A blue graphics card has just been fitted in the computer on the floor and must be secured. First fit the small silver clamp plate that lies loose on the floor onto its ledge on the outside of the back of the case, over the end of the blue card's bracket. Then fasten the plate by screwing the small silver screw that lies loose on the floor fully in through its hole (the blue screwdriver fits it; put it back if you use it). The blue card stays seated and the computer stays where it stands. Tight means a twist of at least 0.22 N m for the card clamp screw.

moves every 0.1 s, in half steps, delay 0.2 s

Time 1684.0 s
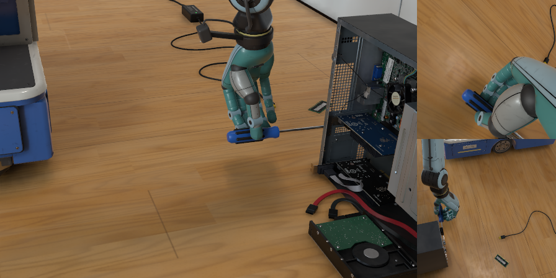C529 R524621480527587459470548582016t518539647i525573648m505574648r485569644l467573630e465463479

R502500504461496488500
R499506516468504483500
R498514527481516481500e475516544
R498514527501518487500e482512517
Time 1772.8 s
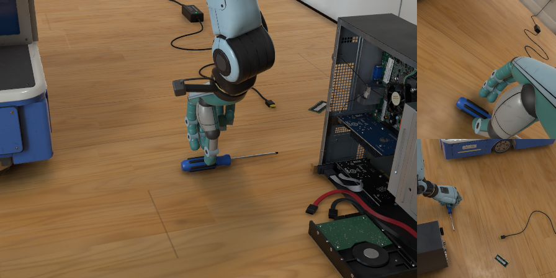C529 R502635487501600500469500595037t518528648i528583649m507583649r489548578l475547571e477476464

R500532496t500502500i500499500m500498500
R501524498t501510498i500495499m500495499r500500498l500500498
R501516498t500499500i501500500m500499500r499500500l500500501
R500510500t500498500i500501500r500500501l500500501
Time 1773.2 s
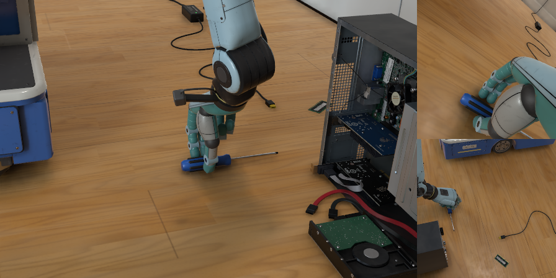C529 R503640487500600500471500596028t518533647i528580649m507579649r489548578l475547570e475482463

Rt499495501i500502501l500500501
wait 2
Rt500498501
Rt500498501
hold
Rt499497501
Rt499500500i500498500m500499500
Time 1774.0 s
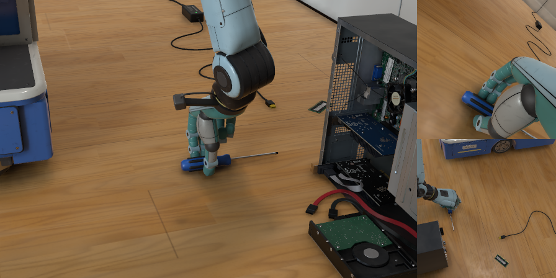C529 R503641487500600500471500596030t518532648i528580649m507580649r489548579l475547571e475483463

Ri500499500
Rt500510498i499495499m500496499r500500498l500500498
Rt501519495i499491498m500492497r500500496l501500497
Rt502524493i498488497m500490496
Rt501513496i499491498m500492498r500500496l501501497
Rr500500497l501501497
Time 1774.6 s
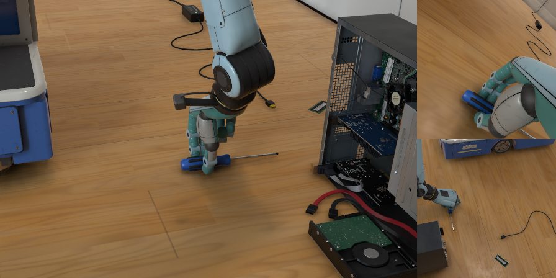C529 R503641487500600500471500596021t518539647i528578649m508578648r489548576l475547568e475483463

Rt500510497i499493498m499493498r500500497
Rt500508498m499495498r499500497l500500497
Rt500507498i500495498m500496498r499501497
Rt500506499i500495499r500501497l500500497
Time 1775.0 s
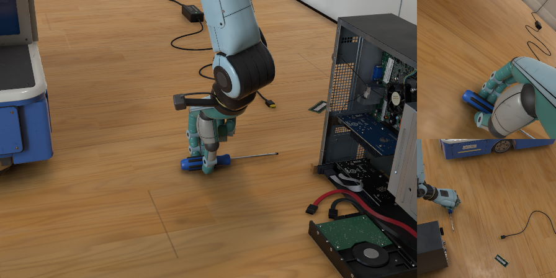C529 R502641487500600500471500596022t518538647i528578649m507577649r489548572l475548565e475483463

Rt500507498i500494499m500495498r500501497l500501498
Rt501515496i499491498m499491497r500501498
Rt501519494i498489497m499490496r499502498l500501499
Ri498489497l500501499
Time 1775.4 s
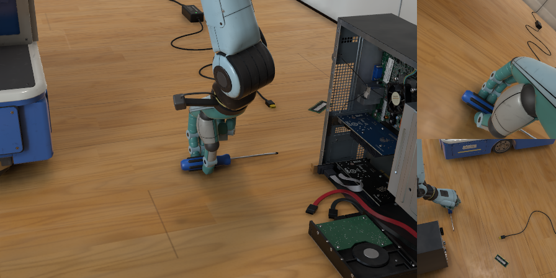C529 R503641487500600500471500596022t518538647i528577649m507577648r488549568l474548562e475483463

Rm500491497
Rt501518494r500501499l500501499
Rt501517495
Ri499490498
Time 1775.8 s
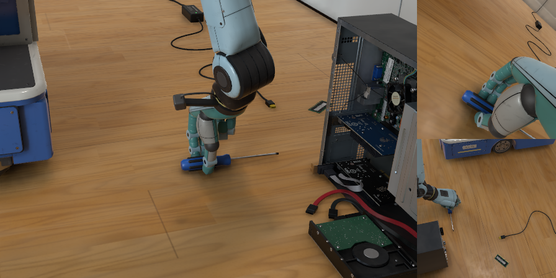C529 R503641487500600500471500596021t518538647i528577649m507577648r488550567l474550561e475483463

Rt501516495i499491498
Rt502518494i499490497
Rt502521493i499489496m499490496
Rt502522493i498488497m499489496
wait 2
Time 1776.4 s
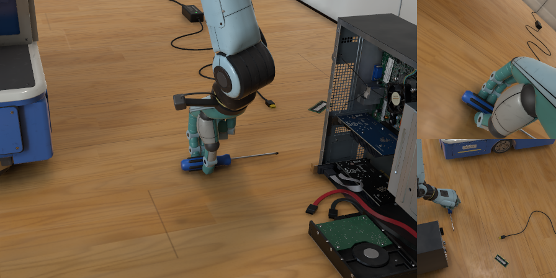C529 R503641487500600500471500596021t518538647i528576649m507576648r488551567l474550561e475483463

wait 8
R500500500
R500496500
R500492500
R500484500
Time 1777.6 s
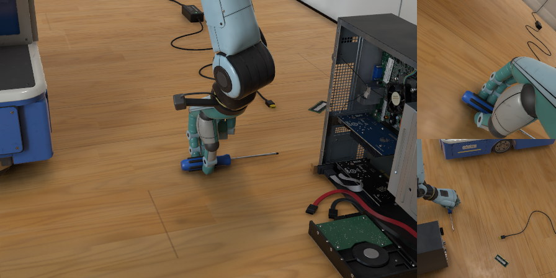C529 R502641487500600500471500596021t518537647i528576649m507576648r488551567l474550561e475483463

R500474500
R500466500
R500458500
R503452499
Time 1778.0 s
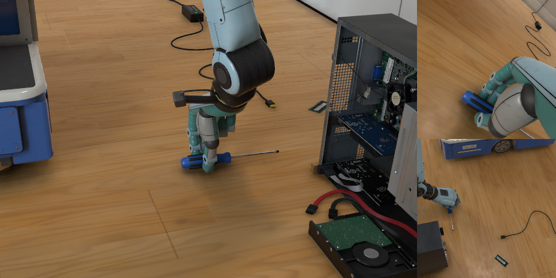C529 R502639487500600500471500596021t518537647i528576649m507576648r488551567l474550561e476481463

R500456500
R500464500
hold
hold
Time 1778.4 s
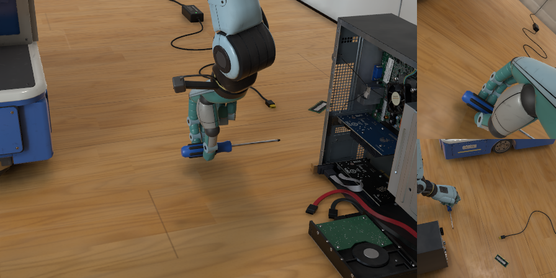C529 R503632487500600500471500596021t518537647i528576649m507576648r488551567l474550561e479472463

hold
hold
R500498500
hold
hold
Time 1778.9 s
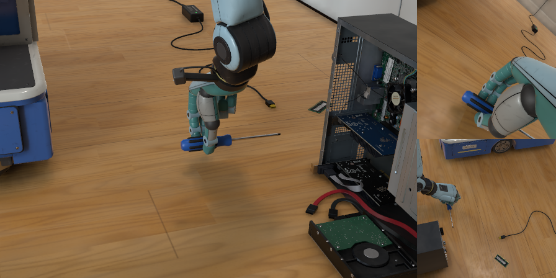C529 R502630487500600500471500596021t518537647i528576649m507576648r488551567l474550561e479470463

R519496512490504489500
R539494521478506479500
R551488527468506471500
R553486525462506470500
R548482520460506470500
R543482517457506471500
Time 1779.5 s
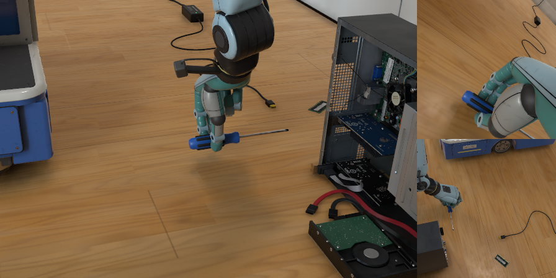C529 R508629489510599489474513596021t518537647i528576649m507576648r488551567l474550561e482464470

R536482510455506474500
R527482505455506477500
R519484500458504481500
R513488498463504484500
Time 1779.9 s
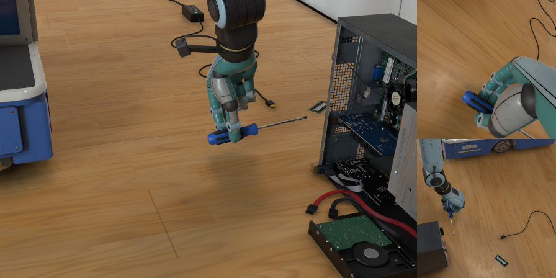C529 R516627490523592468481537591021t518537647i528576649m507576648r488551567l474550561e483457483

R506492499467502489500
R502494497469502490500
R496494495468502492500t501522492m500491497
R493494493466502491500e426524544
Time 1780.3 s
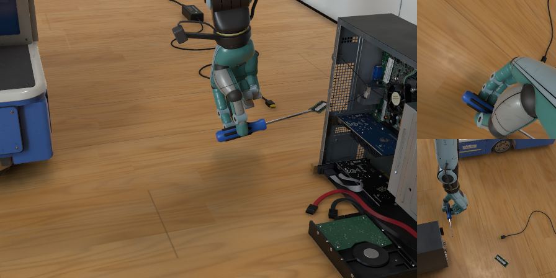C529 R518625489530581450487555582021t518538647i528576649m507576648r488551567l474550561e481455492

R486496492461504490500
R480498490456504492500
R474500489453504492500
R470500488449504495500
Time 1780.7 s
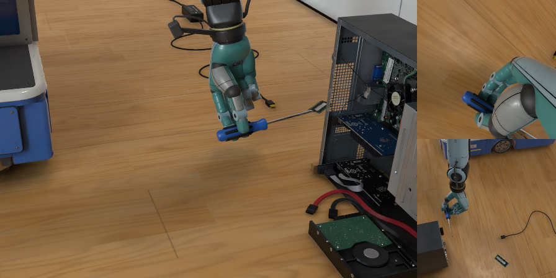C529 R518624488532571438490568573021t517538647i528576649m507577649r488551567l474550561e473458497

R465502488449504495500
R458504488448504496500
R452502489447504498500
R446502492448504501500
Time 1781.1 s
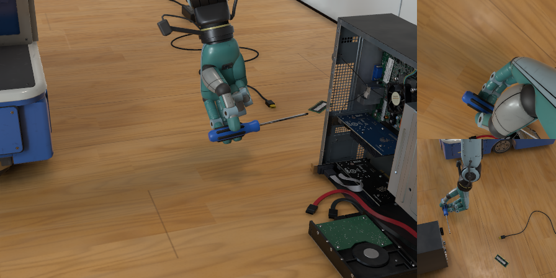C529 R513623484532550419494586551021t517538647i528576649m507577649r488551567l474550561e464466507

R442500495447504502500
R441500497449504503500
R470500496460504504500
R511502493
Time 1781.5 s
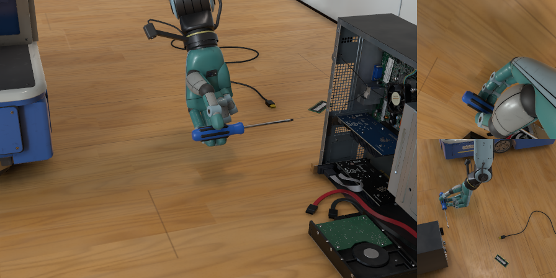C529 R505622482530526408495596526021t517538647i528576649m507577649r488551567l474550561e459476516

R547506489
R567508487
R573508489t503521493i499488496m500489496
R572504493
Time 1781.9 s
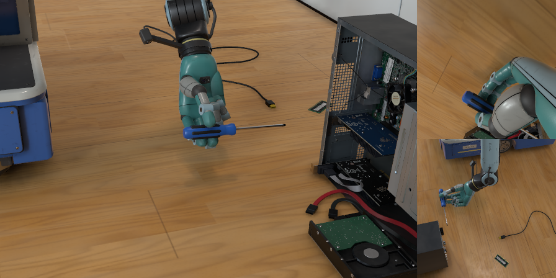C529 R506622481529514405494599513021t517538647i528576649m507577649r488551567l474550561e458484516

R568502497
R557500502
R543500503500498500500
hold
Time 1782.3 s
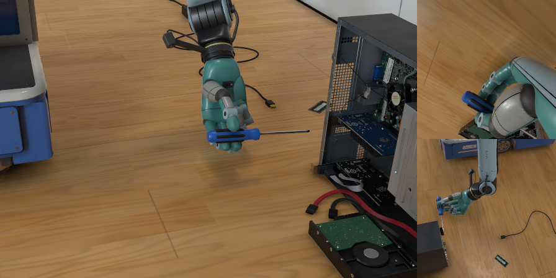C529 R516623480528513405494599512020t517538647i528576649m508577649r488551567l474550561e459489514

hold
hold
hold
R501506498500496496500
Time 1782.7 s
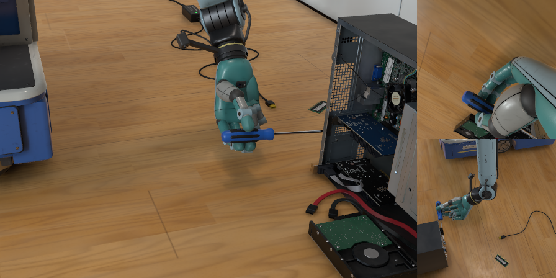C529 R520623480529513405493599512020t517538647i528576649m508576649r488551567l474550561e459491513

R499510497502492492500
hold
hold
R500502500
